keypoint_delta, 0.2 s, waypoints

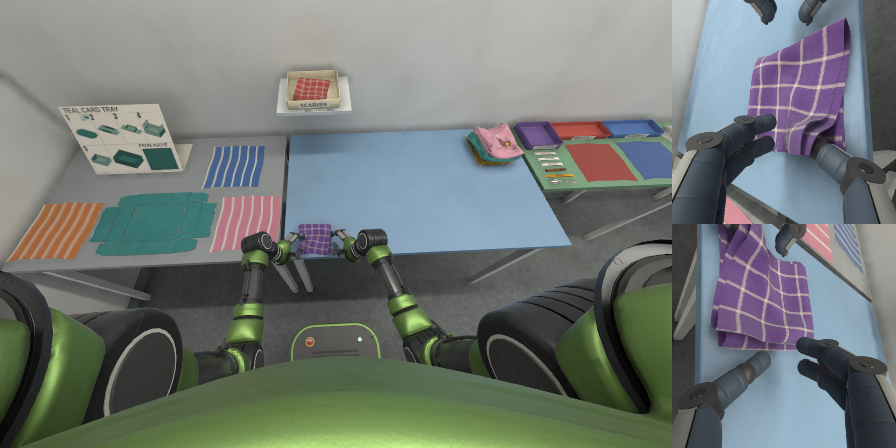R -3 872 399, -53 59 60, -2 -72 70, 24, tips 0 -21 146, 12 20 147, -12 20 147. L -140 880 393, 50 60 63, 2 72 -70, 15, tips 0 17 145, 12 -16 146, -12 -16 146. Base. Camera 1673, 0 88 48, 100 0 0

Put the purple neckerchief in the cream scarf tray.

R500500500499504497499497504t500500500i500500500m500501500 L500498501500506494499493507t500504500i500496501m500495501 B500500500
